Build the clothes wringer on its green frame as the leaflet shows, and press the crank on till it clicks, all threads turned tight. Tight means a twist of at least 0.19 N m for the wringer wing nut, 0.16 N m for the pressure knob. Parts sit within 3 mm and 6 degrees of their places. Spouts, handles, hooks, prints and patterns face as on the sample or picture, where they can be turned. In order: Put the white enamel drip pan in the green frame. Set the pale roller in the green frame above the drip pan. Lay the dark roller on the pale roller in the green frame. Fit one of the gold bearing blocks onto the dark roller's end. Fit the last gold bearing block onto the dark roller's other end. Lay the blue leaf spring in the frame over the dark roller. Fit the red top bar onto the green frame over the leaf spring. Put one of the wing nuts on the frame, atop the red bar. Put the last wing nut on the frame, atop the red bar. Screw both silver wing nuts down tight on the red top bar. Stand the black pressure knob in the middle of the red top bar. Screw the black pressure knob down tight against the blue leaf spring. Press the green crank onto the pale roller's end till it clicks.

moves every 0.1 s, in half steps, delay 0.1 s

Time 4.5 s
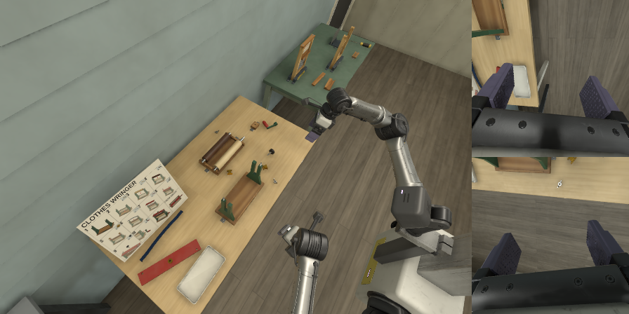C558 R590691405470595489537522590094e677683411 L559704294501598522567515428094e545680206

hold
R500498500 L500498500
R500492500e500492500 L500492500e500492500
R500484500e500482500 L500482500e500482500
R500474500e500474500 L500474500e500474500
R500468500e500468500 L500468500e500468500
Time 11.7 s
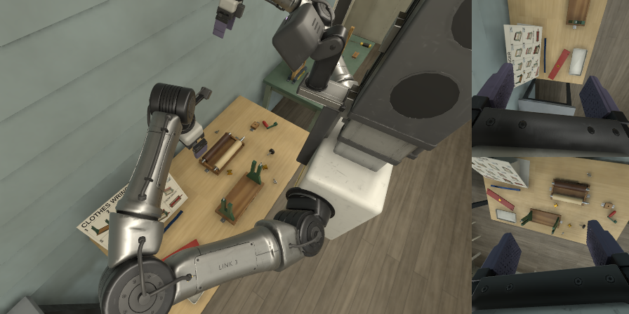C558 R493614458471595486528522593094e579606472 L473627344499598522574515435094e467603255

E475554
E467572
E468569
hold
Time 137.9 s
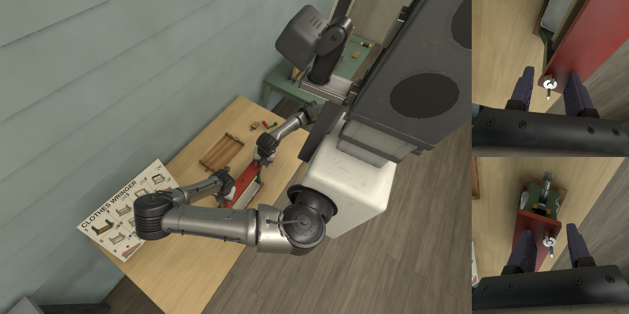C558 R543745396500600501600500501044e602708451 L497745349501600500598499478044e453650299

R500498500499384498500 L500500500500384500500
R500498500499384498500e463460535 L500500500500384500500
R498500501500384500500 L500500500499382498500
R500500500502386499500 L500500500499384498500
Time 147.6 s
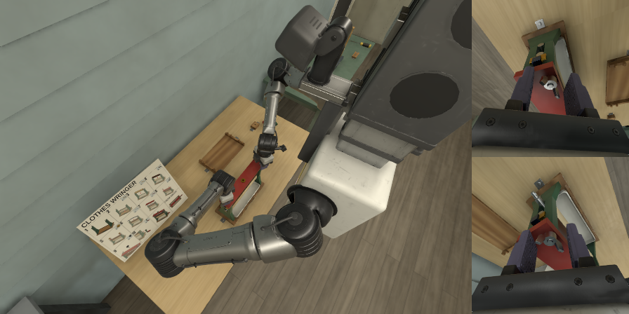C558 R543745396500600500553500415044e559662467 L497745349500600501455499589044e460676279

R500502500500536500500 L499500498500512500500
R500500500498580501500 L500500500500526500500
R502500499498604501500 L500500500500532500500
R500500500499608503500 L500500500500534500500
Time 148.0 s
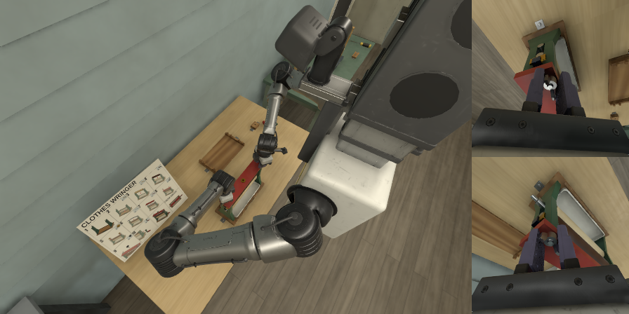C558 R543745396500600500525501403018e563667468 L497745349500600501463499593016e460676279

R500500500499608503500 L500500500500534500500
R500500500499606503500 L500500500500534500500
R500500500500606500500 L500500500500534500500
R500500500498606501500e532534495 L500500500500534500500e494482509
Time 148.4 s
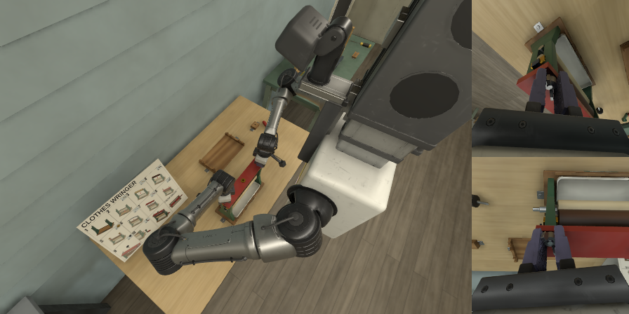C558 R543745396500600501451500413015e572676469 L497745349500600501487499599015e459673281

R502500499499606503500 L500500500500532500500
R502500499499606503500 L500500500500532500500
R501500497499606503500 L500500500502532499500
R499500498498606501500 L500500500502532499500
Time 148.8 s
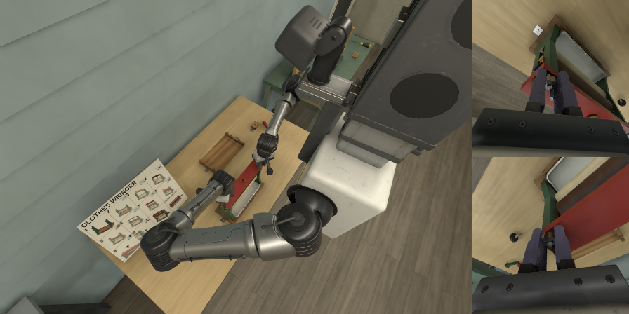C558 R543745396500600501405500470015e579684467 L497745349500600500510500599015e457671283

R499500498499606503500 L500500500502534499500
R499500498499606503500 L500500500502534499500
R499500498499606503500 L500500500502534499500
R499500498499606503500e530530484 L500500500503532501500
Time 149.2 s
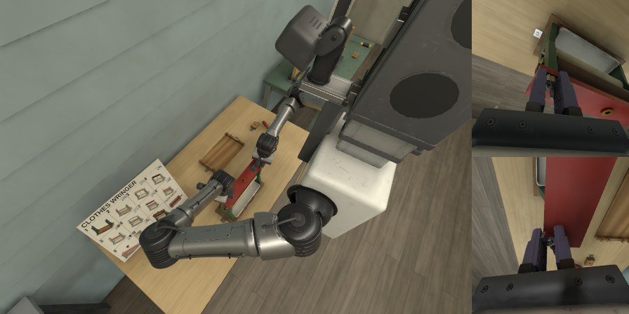C558 R543745396500600501410500544015e586691464 L497745349501600500534499594015e457668284

R500500500499606503500 L500500500503532501500
R500500500500606504500 L500500500502532499500
R500500500500606504500 L500500500500532500500
R500500500501598502500 L502500499500530500500
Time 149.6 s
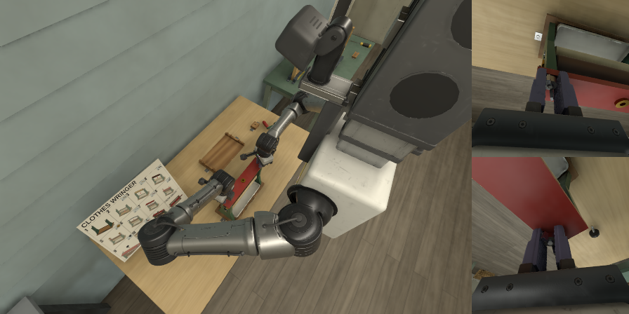C558 R543745396500600501465500594015e593698460 L497745349501600501555499584015e456666286

R500500500501564502500 L502500499502520499500
R500500500501526502500
hold
hold
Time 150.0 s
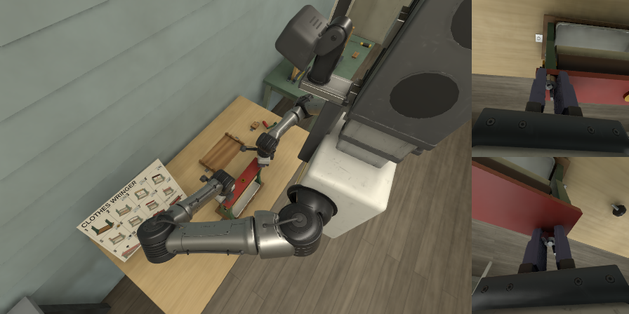C558 R543745396500600500502500600015e597702457 L497745349501600501564499577015e455664287

R500500500501540502507 L500500500502542499507
R500500500501584502500 L502500499503584501500
R500500500501604502500 L502500499503604501500e490456534
R501500502501606502500e515518482 L501500497502606499500
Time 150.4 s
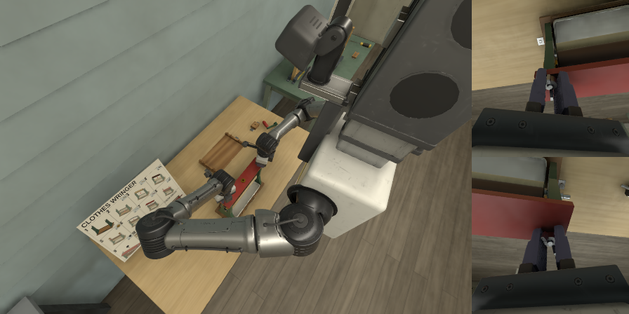C558 R543745396500600500538500592015e599705454 L497745349501600501588499548015e455662289

R501500502501608502500e502504496 L501500497500608500500
R501500502503600501500e501504497 L499500498500600500500
R501500502502566499500 L499500498500566500500
R501500502500530500507 L499500498500530500507
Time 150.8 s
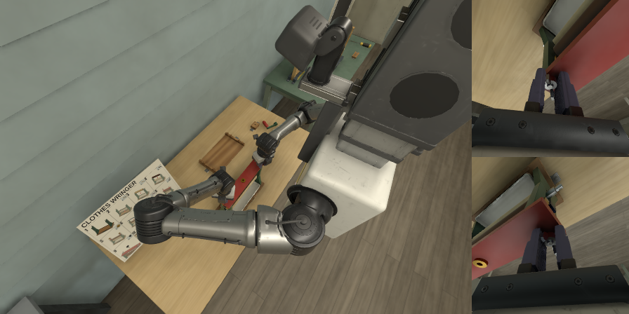C558 R543745396500600501588500547017e601708452 L497745349502600501598499481017e453653297

hold
R501500502500504500507 L500500500500504500507
R501500502500504500526 L500500500500504500526
hold
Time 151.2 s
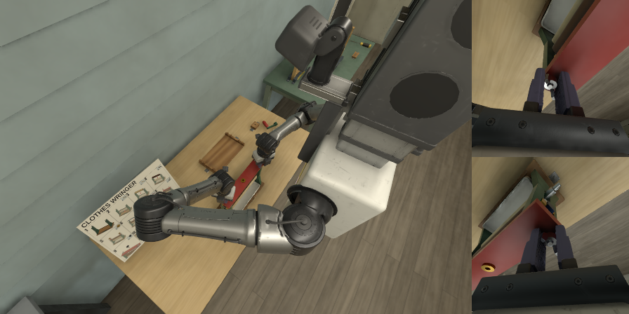C558 R543745396500600501591500541023e602708451 L497745349502600501597499475023e453652298

R502500499
hold
L500498500
R500492500e491492508 L500492500
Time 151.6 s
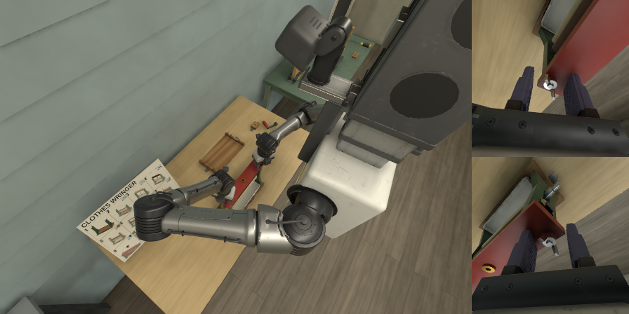C558 R543745396500600501592500540044e602708451 L497745349502600501597499474045e453651298

R500482500e483486515 L500484500
R498464501e473478521 L497472499
R500450500e465470526 L496464498501496502500
R497434499e454460533 L488458496501492502500
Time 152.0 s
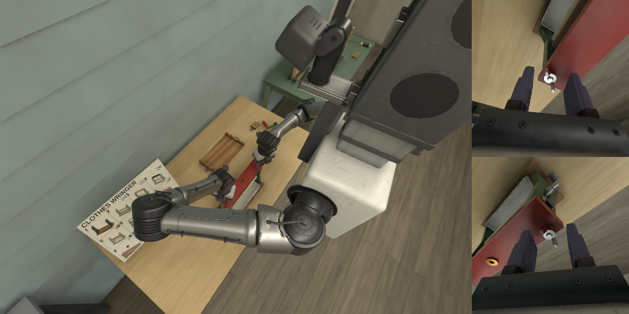C558 R543740396500600501591500540044e599706454 L497741348502600501597499474045e453649297

R498428501e447450537 L481460495504486502500
R497428499e446444538 L470470493507480503500
R500436500e448442534 L464484487507472503500
R500452500e461454524 L457498484508468502500
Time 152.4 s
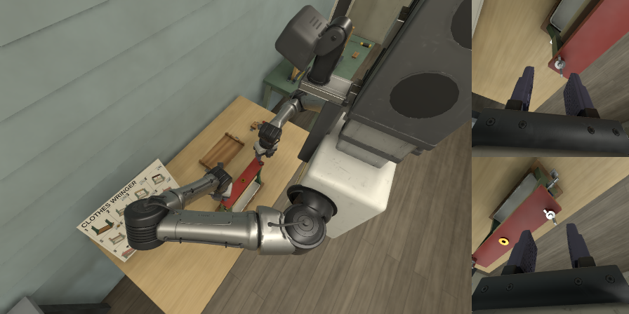C558 R543726396499600501591500540044e589696461 L492734347499600504599501486045e452644292

R500470500e474470516 L452506483509464504500
R502486499e488486507 L451512481510464505500e506528433
L452516483510462505500e510540428
R500500500 L456522482509464504500e512538439
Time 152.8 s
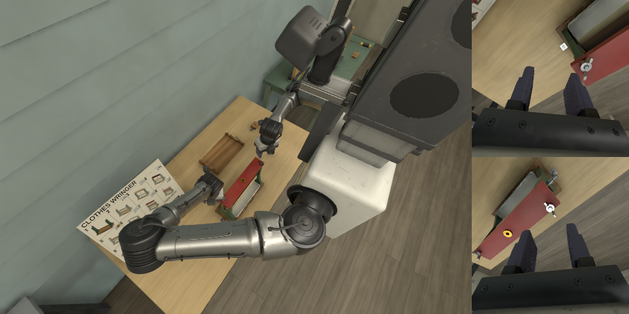C558 R543720396500600501592500540044e584689465 L482735344495599510599504511045e452646279

L456526482509464504500
L456528482510464505500
L457530484512462504500
L457528484512462504500
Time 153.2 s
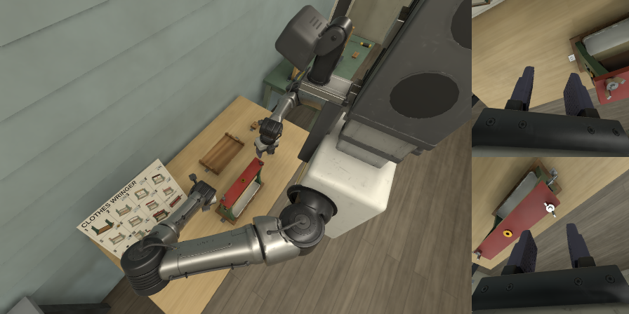C558 R543720396500600501592500540044e584689465 L473741340488598515593505537045e455652268

L457528484510464505500
L457528484510464505500
L457530487509464504500
L454528486509462504500
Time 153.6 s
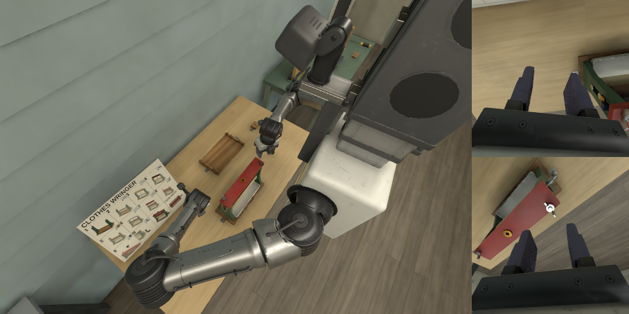C558 R543720396500600501591500540044e584689465 L465747337481596519580504560045e457657262

L453528489510462505500
L454528486510464505500
L455528488510464505500
L454526486510464505500
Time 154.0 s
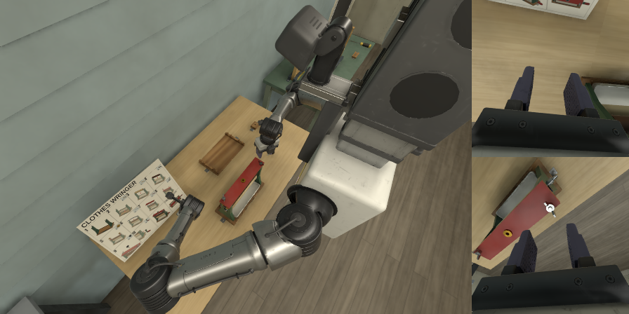C558 R543720396500600501591500540044e584689465 L455753334473594519561501579045e459662259

L456526485512462504500
L456526485511464503500
L457526487509466504500
L463522490508470505500
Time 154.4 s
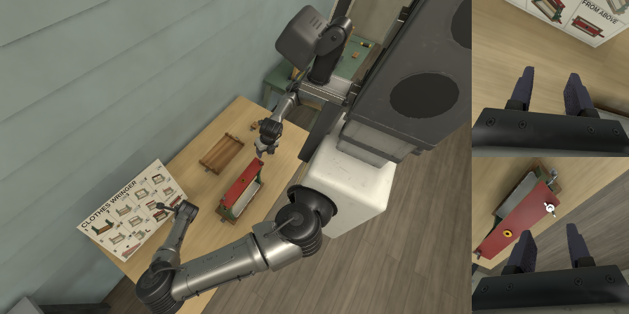C558 R543720396500600501591500540044e584689465 L446758331466592518538496592045e462667256

L471518492507476503500
L480512494504484502500
L486506497504490502500
L495504499
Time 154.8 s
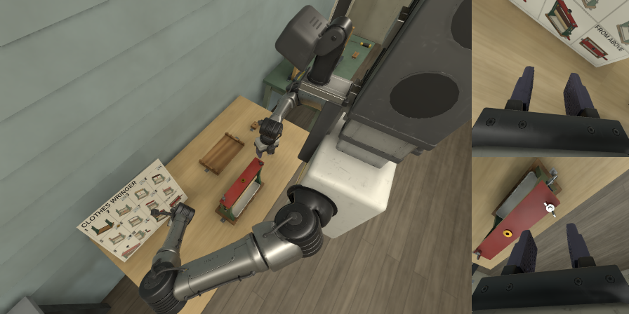C558 R543720396500600501591500540044e584689465 L440761330461591516523493597045e463670257

L499502498500498500500
hold
hold
hold
hold
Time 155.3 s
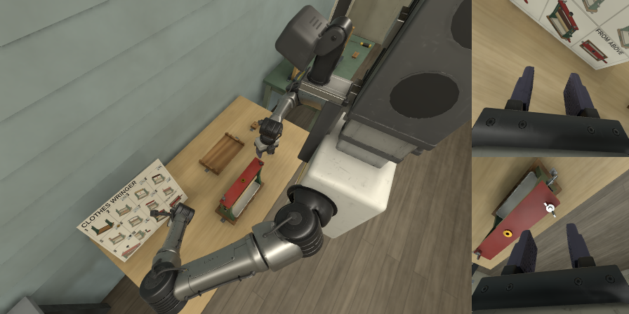C558 R543720396500600501591500540044e584689465 L440762329461591516522492597045e463671257

R499502498497498499500
R499506494495498499500
R496510490492498498500
R496512486489496497500
R495514484485496498500
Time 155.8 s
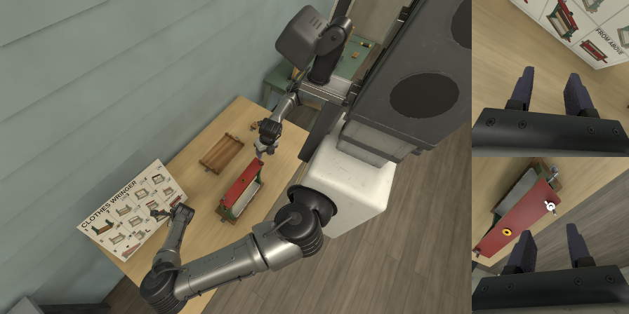C558 R542721395501600497591501541044e584690465 L440762329461591516522492597045e463671257

R493516481480496498500
R492518479478496499500
R488520477477494500500
R486520473474494500500
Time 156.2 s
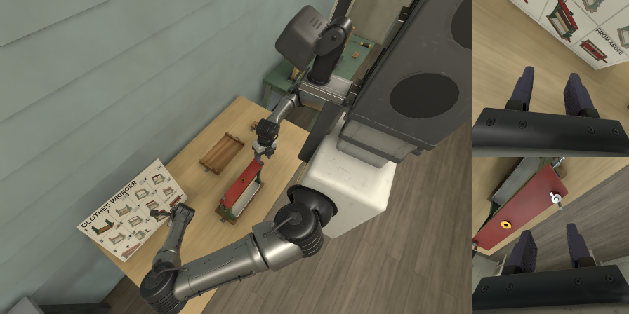C558 R541724391503599485590505544044e587691464 L440762329461591516522492597045e463671257

R483522473471496502500
R481522472467498504500
R478522476465500505500
R474522476465502507500
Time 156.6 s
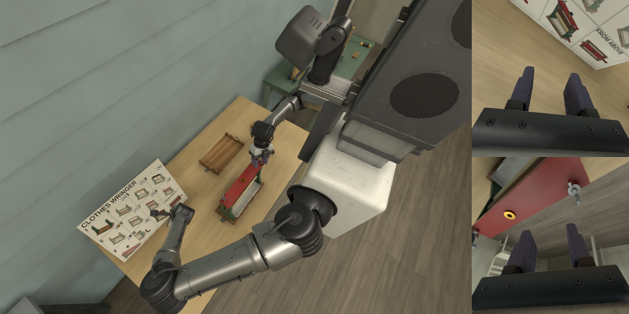C558 R538729386502594465588514545044e590694463 L440762329461591516522492597045e463671257

R467522480463504513500
R465524484463506516500
R461522493465510519500
R456524501466516521500e534510494
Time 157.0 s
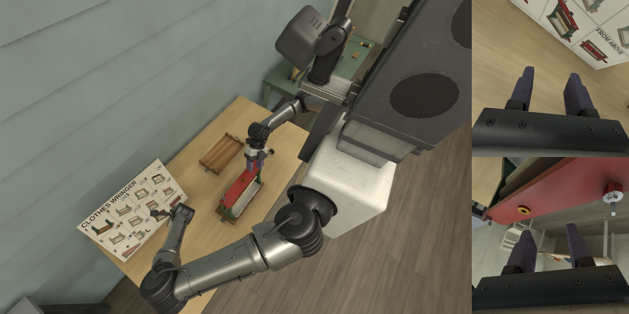C558 R531733381495581442587532537044e596698461 L440762329461591516522492597045e463671257

R451526511468522524500e534510494
R446530523471526529500e537512491
R447532540477532531500e540514489
R446538557483536534500e542512488
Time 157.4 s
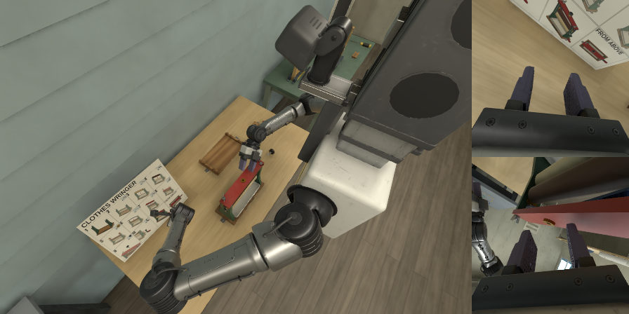C558 R521739383473563427584553515044e603700459 L440762329461591516522492597045e463671257

R428562586495544538500e540516485
R489496502501498502500 L487492506
R491496501
hold
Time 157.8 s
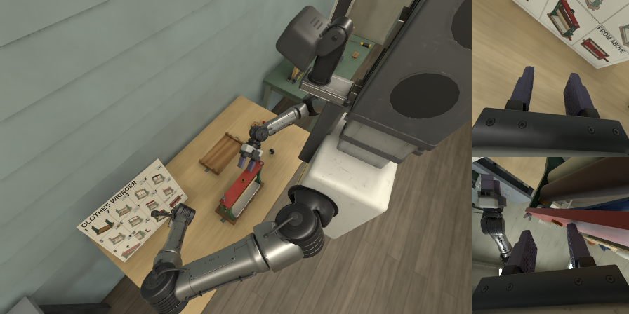C558 R521738385466556424583555503044e607700459 L440762329461591516522492597045e463671257

hold
hold
R500500507502498503514
R499500514504496507500
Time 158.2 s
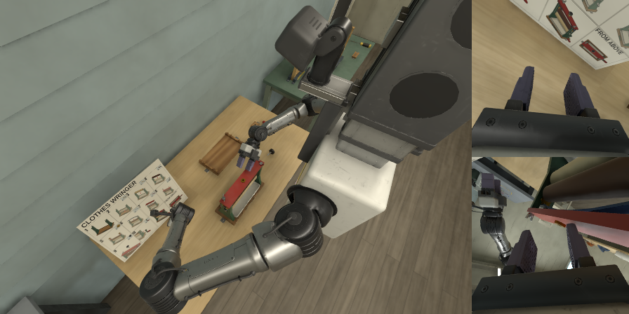C558 R520738385465555424582557504044e606701459 L440762330461591516522492597045e463671257

R500502526508494509500
R500504538511490514500
R499510559516486518500
R498514581523482523500
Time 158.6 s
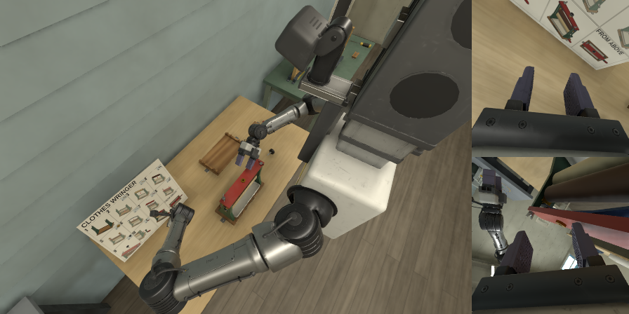C558 R519737387465555424578562509057e607699460 L440761329460591516522493597045e463671257

R497506572521480527500
R500508561521480527500
R509514558520480525500
R517518555520480525500
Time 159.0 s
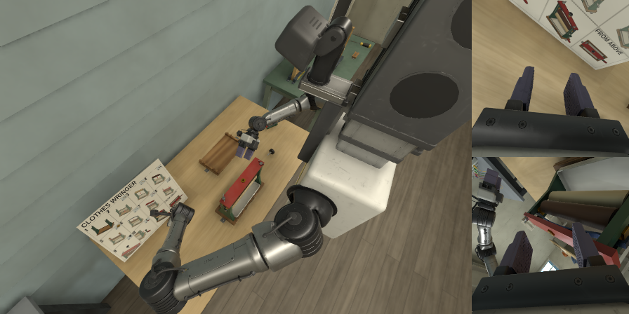C558 R519739402464560429563572528058e610694464 L440762329461590516522492597045e463671257

R527528549520480525500
R535532542521480527500
R540536539521480527500
R544538537521480527500
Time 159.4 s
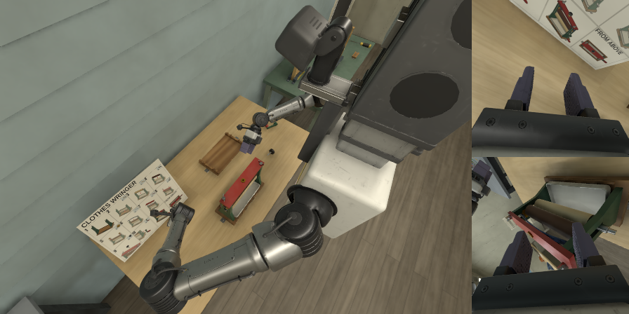C558 R524744413462563432544576547058e616691466 L440762330461591516522492597045e463671257

R546540537520478525500
R546540537520478525500
R545540536521480527500
R545540536521480527500
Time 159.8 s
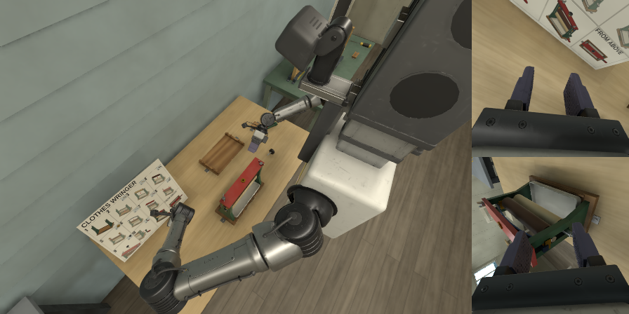C558 R533752420460566436521575563058e624688466 L440762330461591516522492597045e463671257

R545540536519480528500
R544538537519478528500
R545538536520480525500
R545538536520480525500
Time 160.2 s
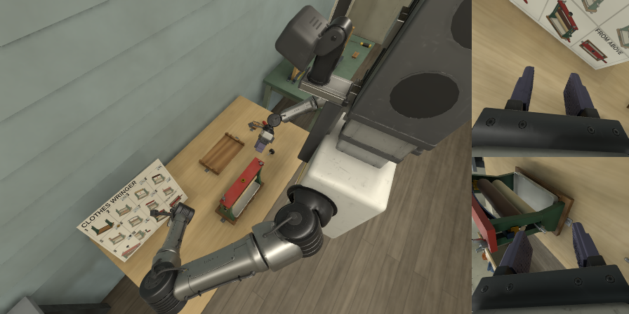C558 R542760428456566439497566575058e632687464 L440762330461591516522492597045e463671257

R547538535521480527500
R545536536521480527500
R547536535521480527500
R547536535521478527500
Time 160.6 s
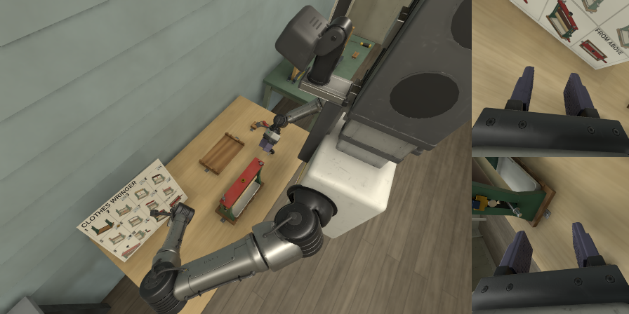C558 R552768435452566443475552581058e638687462 L440762329461591516522492597045e463671257

R549536534521478527500
R548534536521480527500
R548534536520480525500
R547534535520480525500
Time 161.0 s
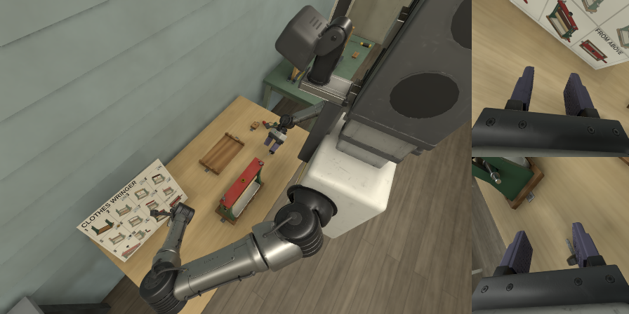C558 R562775443448565445455533583058e644689457 L440762330461591516522492597045e463671257

R546534533520480525500
R545532531518480526500
R538528528516484523500
R532522522513486518500
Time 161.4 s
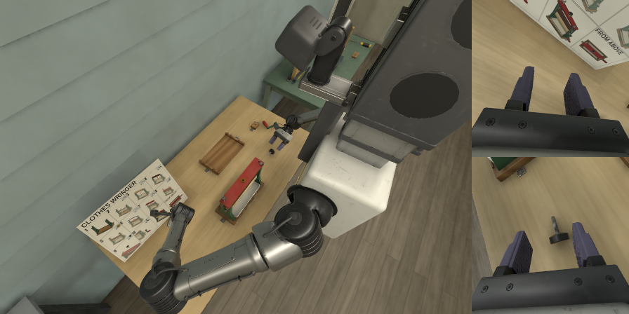C558 R571782450444563446439512578058e648693451 L440762329461591516522492597045e463671257

R521516515510490513500
R513510511507494507500
hold
hold
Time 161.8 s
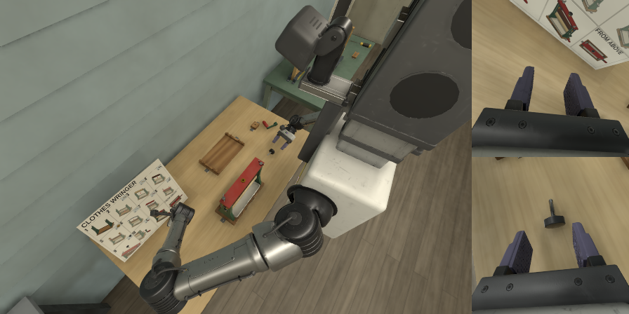C558 R576786453442561446433500574058e648696448 L440762330461591516522492597045e463671257

hold
hold
Re504510484
Re508524467
Re510534454
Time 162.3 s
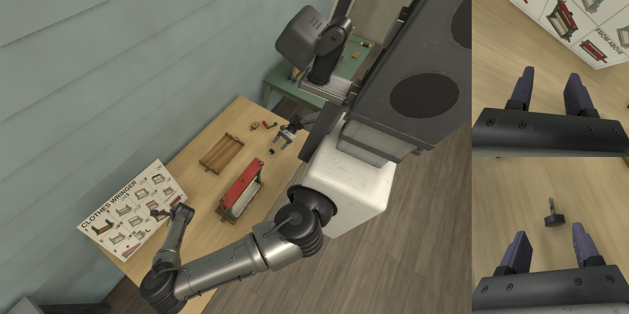C558 R576786454442561447432500574058e649697447 L440762330461591516522492597045e463671257

Re508536451
Re504538449
Re498538447
Re493540446
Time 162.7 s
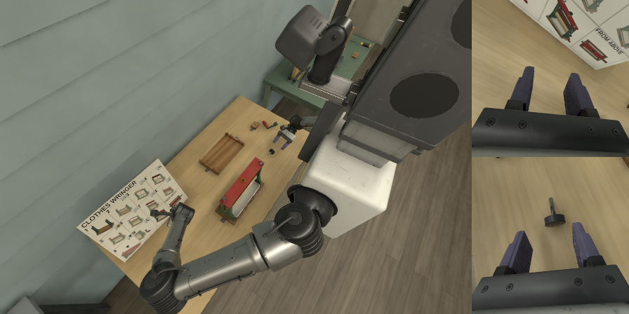C558 R576786454442561446432500574058e650704437 L440762330461591516522492597045e463671257

R502502499e487540445
Re483540445
Re477540446
Re479530459
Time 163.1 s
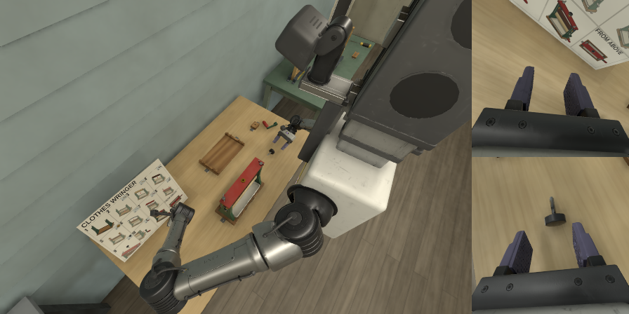C558 R576786454441561447432500574058e648712426 L440762329461591516522492597045e463671257

R499500498
hold
hold
hold
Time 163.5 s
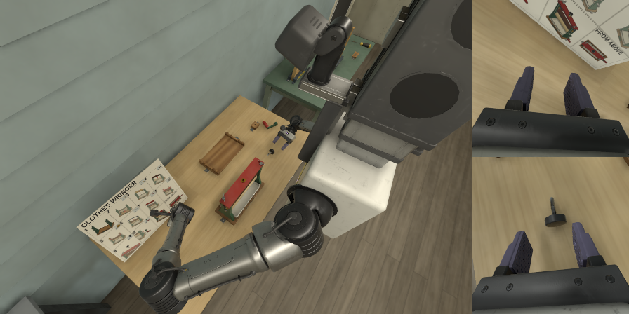C558 R576786453441561447432500574058e645716421 L440762330461591516522492597045e463671257

R495504499
R487508498499498498500
R477516493501496497500
R471522487502496499500
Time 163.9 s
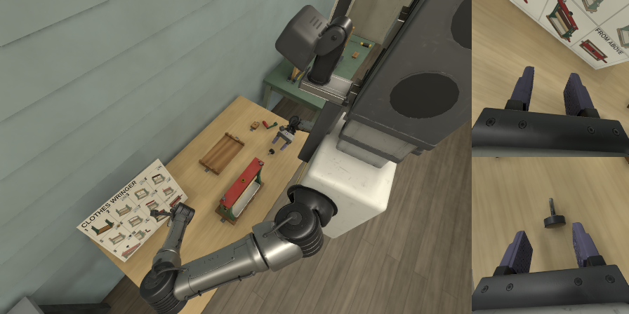C558 R575787453442561446432500573058e644717421 L440762329461591516522492597045e463671257

R470528478
R472530477500498500500
R478526479
R481518484500500500460
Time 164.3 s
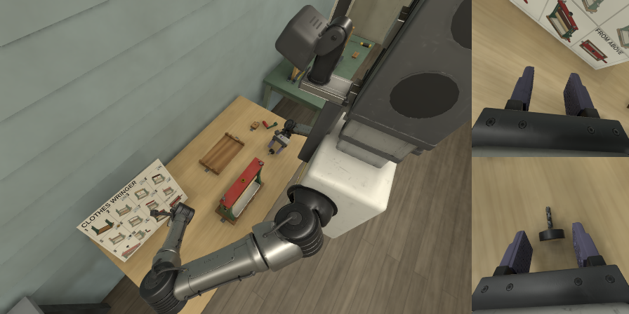C558 R569793449444562445430500572058e639719421 L440762329461590516522492597045e463671257

R488512488500500500460
R493508493500500500460
R496504498500500500460
R499502498500500500460
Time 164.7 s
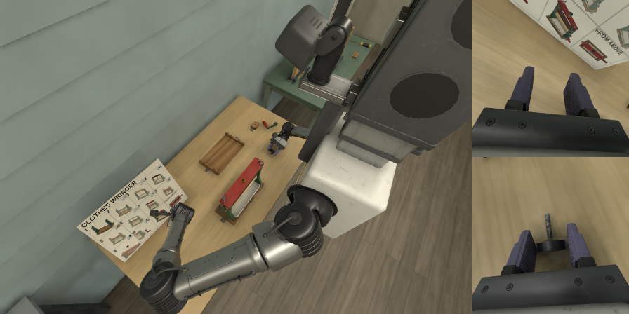C558 R566795447444562445430500572040e636721420 L440762330461590516522492597045e463671257

R500500500500500500463
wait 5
R502500499
hold
hold
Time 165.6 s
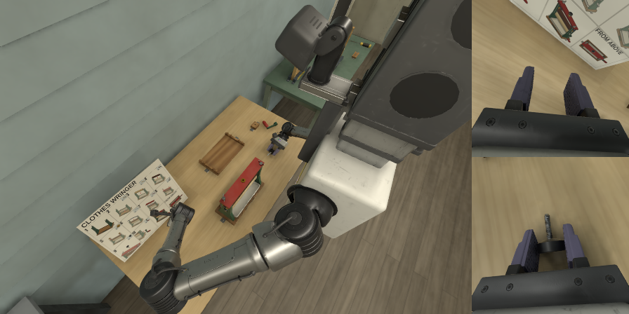C558 R566795447444562445430500572036e636721420 L440762330461590516522492597045e463671257

hold
hold
Re508490516
R498500501e516478537
Re519470550
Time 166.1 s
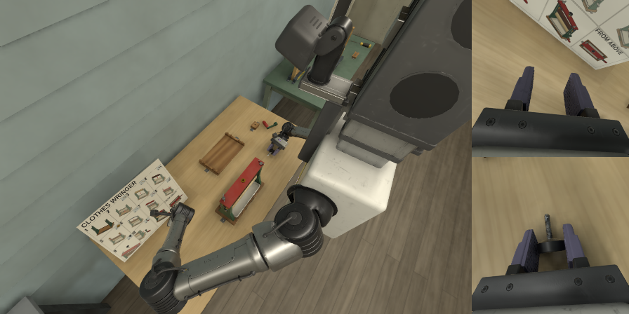C558 R566795447444562445430500572036e637720421 L440762329461591516522492597045e463671257

Re517468551
Re512468551
Re507468550
Re503468547
